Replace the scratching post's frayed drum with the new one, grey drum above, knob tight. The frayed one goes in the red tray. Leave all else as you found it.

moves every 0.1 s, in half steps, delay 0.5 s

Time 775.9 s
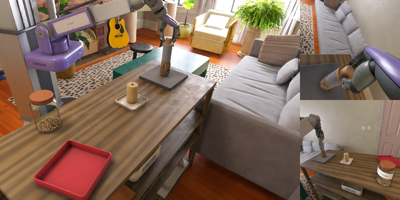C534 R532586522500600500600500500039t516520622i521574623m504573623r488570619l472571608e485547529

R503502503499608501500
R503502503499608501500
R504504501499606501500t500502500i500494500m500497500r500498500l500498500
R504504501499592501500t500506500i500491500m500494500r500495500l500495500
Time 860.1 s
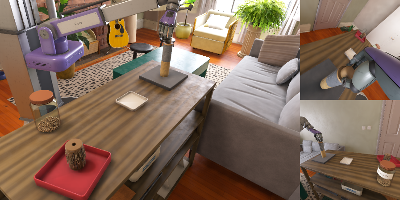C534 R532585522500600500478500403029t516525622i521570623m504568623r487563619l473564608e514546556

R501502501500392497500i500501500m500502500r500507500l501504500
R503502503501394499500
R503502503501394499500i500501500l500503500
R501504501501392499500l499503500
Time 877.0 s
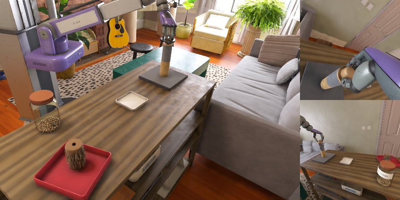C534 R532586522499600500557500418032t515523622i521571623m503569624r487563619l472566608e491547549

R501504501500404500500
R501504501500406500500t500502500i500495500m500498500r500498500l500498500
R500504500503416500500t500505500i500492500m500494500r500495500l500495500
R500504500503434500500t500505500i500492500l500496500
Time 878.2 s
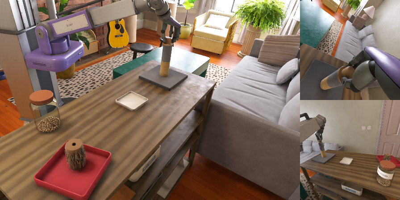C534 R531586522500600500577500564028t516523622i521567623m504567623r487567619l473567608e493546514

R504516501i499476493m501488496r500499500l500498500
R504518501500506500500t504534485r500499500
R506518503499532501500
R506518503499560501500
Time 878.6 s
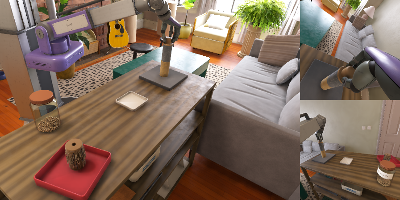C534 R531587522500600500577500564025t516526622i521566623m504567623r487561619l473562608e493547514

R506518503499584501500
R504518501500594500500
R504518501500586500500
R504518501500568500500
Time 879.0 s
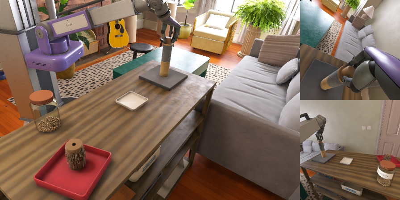C534 R531587522501600501580499560024t516527622i523566623m504566623r487559619l472561608e491547516

R504518501499540501500
hold
hold
hold
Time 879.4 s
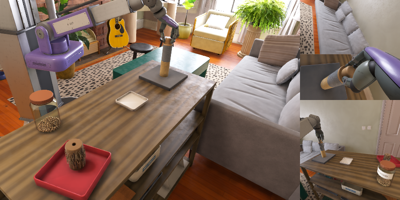C534 R531587522501600500600499504024t515527622i523565623m504567623r487559619l472560608e484548530

R504518501500532500500
R504518501500566500500
R504518501500586503500
R503518500500594503500
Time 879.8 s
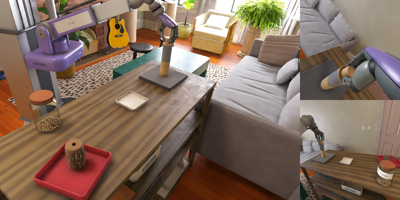C534 R531587522501600500598499479024t515527622i523565623m504566623r487559619l472560608e484548534

R503518500499586501500
R501518499499570501500
R501518499499542501500
hold
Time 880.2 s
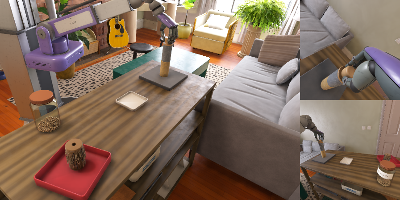C534 R532587522501600500587499450024t515527622i523565623m504567623r487559619l472560608e487548543

Rt506535484i496479493m500488496
hold
R500518500501506501500
R500518500501530501500
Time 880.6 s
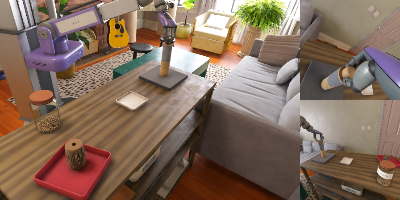C534 R532587522501600500546499411024t513527622i524564623m504567623r487559619l472560608e496548552

R499518499500556503500
R499518499500576503500
R499518499501586501500
R500516500500578503500
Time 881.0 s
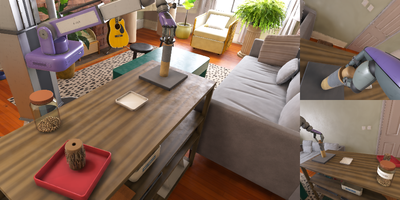C534 R532587522501600500543499410024t513527621i521566623m503567623r487559619l472560608e496548552

R499516501500562503500
R499516501500538503500
Rt512534485m500485495
hold
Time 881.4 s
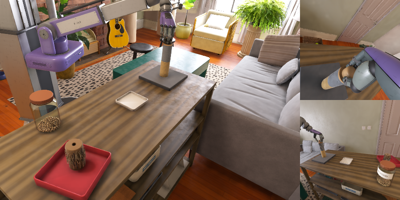C534 R532587522501600500501500400024t513527621i521566623m503567623r487559619l472560608e509547555

hold
R499516504500488500500t507518495i500489498m501493498
R499514504500476500500t499500500i500499500m501500500
R500512503501478501500t499500500i500501500m500501500r500501500l500501500
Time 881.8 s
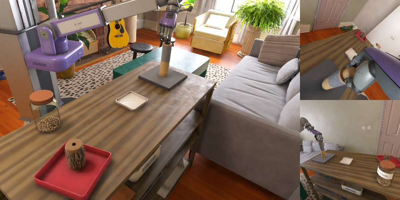C534 R532587521500600499465499406024t507528621i521565623m504569624r487559619l472560608e517547555

R500508503501484501500t499500500m500501500
R502502504t499500500i499501500m500501500r500502500l500502500
R502500504t499500499m500502500r500502500l500502500
R503500503t500496499i499505500m500505500r500506500l500506500
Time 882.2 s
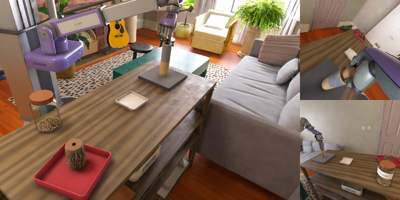C534 R532587521500600499471499404025t508527621i521566623m503569624r487559619l472560608e514547555

R501500501t504494500i500508499m500507500r500510500l500512500
R501490501t506492501i500511499m500509500r500515500l500514500
R501474501t505491501i500510499m500509499r500512500l500513499
R500450503499500499500t504490501i500510500m500510499r500514500l500513498
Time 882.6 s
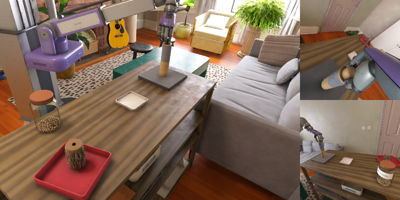C534 R532587521500600500480500402029t508525621i521568623m504570624r487561619l472562608e513547556

R493434504498498496500t502490500i500510500m500510499r500514500l500510498
R478442509498496490500t501491500i500508500m501508500r500512500l500509497
R459456514498496482500t501495500m501503500l500506498
R438468519496494475500
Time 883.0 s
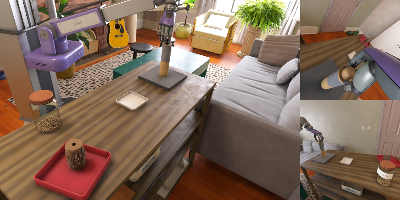C534 R531583521500600500480500402048t512517622i521579623m503581623r487575619l472577607e513544556

R427474522495492470500
R430478522496492472500
R440482521496494475500
R459488514498496482500
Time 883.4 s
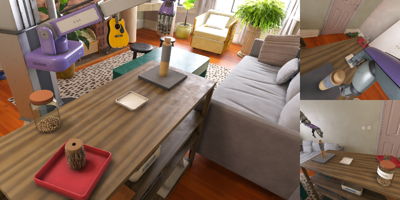C534 R528572522506600499482500402068t514506622i521589623m504590623r487589620l472588605e504533558

R478496509498498490500
R492500503
hold
R503504503500500500500
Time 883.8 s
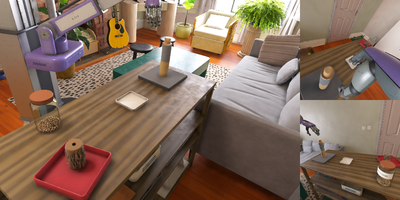C534 R513565527527596497488500401069t515505622i521590623m504590623r487591620l472590604e478532562

R503504503
hold
hold
hold
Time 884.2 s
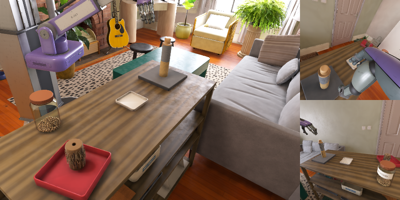C534 R508563528534594496489500401069t515505622i521590623m504590623r487591620l472590604e473532563

hold
hold
hold
hold
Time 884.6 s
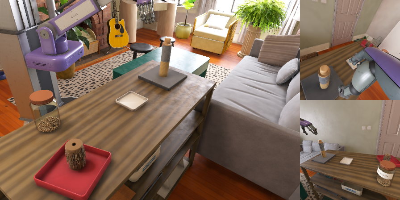C534 R508563528534594496489500401069t515505622i521590623m504590623r487591620l472590604e472532563

hold
hold
hold
hold
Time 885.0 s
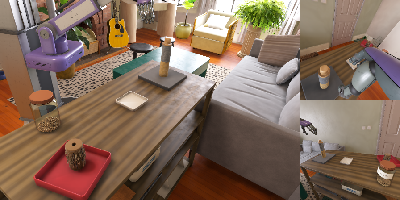C534 R508563528534594496489500401069t515505622i521590623m504590623r487591620l472590604e472532563

hold
hold
hold
hold
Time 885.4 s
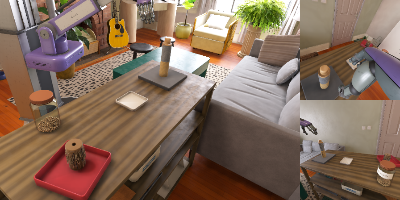C534 R508563528534594496489500401069t515505622i521590623m504590623r487591620l472590604e472532563

done
